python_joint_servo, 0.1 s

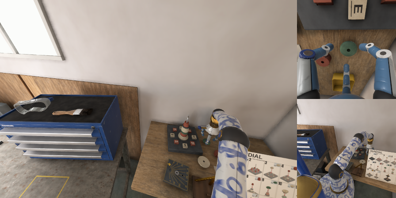R joints 17 61 5 55 -5 65 11, 655 -165 62, -1 -1 -100, 91 -41 -1, 73, tips 0 -45 146, 39 22 146, -39 22 147. Torso joints 575. Base. Camera 28 171 771, 82 19 -53, 23 -97 0
arm.servo_j([0.300, 1.057, 0.080, 0.958, -0.092, 1.139, 0.196])
arm.gripper.move(0.073)
arm.move_thumb(0.000, -0.045, 0.146)
arm.move_index(0.039, 0.022, 0.146)
arm.move_middle(-0.039, 0.022, 0.147)
torso.move(0.575)
base.move(0.000, 0.000, 0.000)

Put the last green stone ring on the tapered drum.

arm.servo_j([0.302, 1.083, 0.078, 0.921, -0.091, 1.143, 0.195])
arm.gripper.move(0.074)
